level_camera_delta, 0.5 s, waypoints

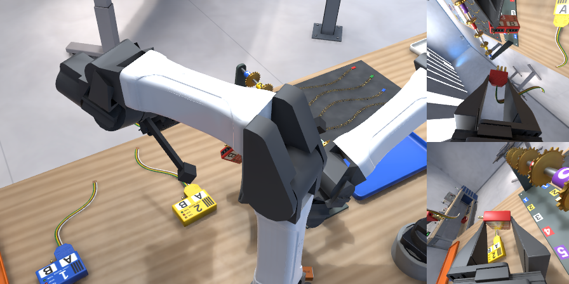R 75 622 629, -56 26 79, 77 52 38, 50. L -50 519 603, 40 45 79, -80 60 6, 34. Camera 757, 0 70 72, 100 1 0

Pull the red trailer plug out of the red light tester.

R492456493491496520490 L500512494492502498490
